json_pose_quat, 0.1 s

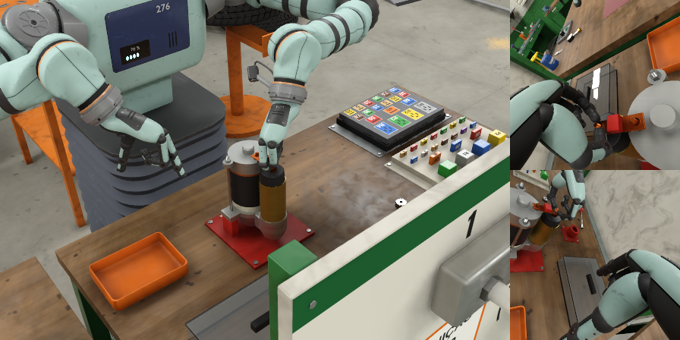R 454 -213 259, 0 0 -100, 76 65 0, 60, tips 13 -11 103, 13 88 104, 5 37 63. L 490 -3 184, 0 0 -100, -55 83 0, 3, tips 14 -27 91, 16 -49 92, 5 -36 58. Base. Camera 1133 -520 795, -64 48 -60, 62 79 -3
{"right": {"position": [0.454, -0.213, 0.259], "rotation": [0.000, -0.420, -0.908, -0.002], "gripper": 0.060, "thumb": [0.013, -0.011, 0.103], "index": [0.013, 0.088, 0.104], "middle": [0.005, 0.037, 0.063]}, "left": {"position": [0.490, -0.003, 0.184], "rotation": [0.001, -0.288, 0.957, 0.002], "gripper": 0.003, "thumb": [0.014, -0.027, 0.091], "index": [0.016, -0.049, 0.092], "middle": [0.005, -0.036, 0.058]}, "base": [0.000, 0.000, 0.000]}

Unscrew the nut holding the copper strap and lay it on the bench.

{"right": {"rotation": [0.000, -0.420, -0.908, -0.001], "thumb": [0.013, -0.010, 0.103], "index": [0.013, 0.089, 0.104], "middle": [0.005, 0.037, 0.062]}, "left": {"position": [0.490, -0.003, 0.185], "gripper": 0.007, "thumb": [0.014, -0.025, 0.091], "index": [0.016, -0.053, 0.092], "middle": [0.006, -0.036, 0.059]}}
